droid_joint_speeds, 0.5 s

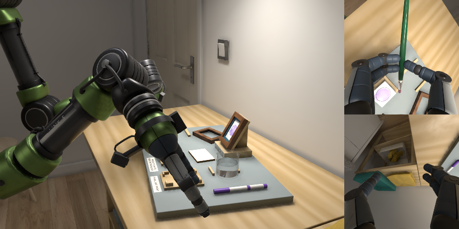R joints 5 0 132 -46 -95 -104, 502 -349 1022, 48 -14 -87, 4 99 -14, 92, tips 0 -55 145, 12 54 146, -12 54 146. L joints -14 8 109 -62 -98 -146, 488 279 960, -18 49 -85, 67 70 27, 6, tips 0 12 130, 12 -11 130, -12 -11 130. Torso joints 639. Base. Camera 384 -812 1310, 17 94 -30, 98 -18 -2

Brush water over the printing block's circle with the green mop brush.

[0.00, 0.00, 0.00, 0.00, 0.00, 0.00, 0.27, 0.000, 0.000, 0.000, 0.000, 0.000, 0.000, 0.000, 0.000, 0.000, 0.27, 0.24, -0.26, 0.25, -0.11, 0.49, 1.00, 0.000, 0.000, 0.000, 0.000, 0.000, 0.000, 0.000, 0.000, 0.000, 0.000, 0.000, 0.000, 0.000]
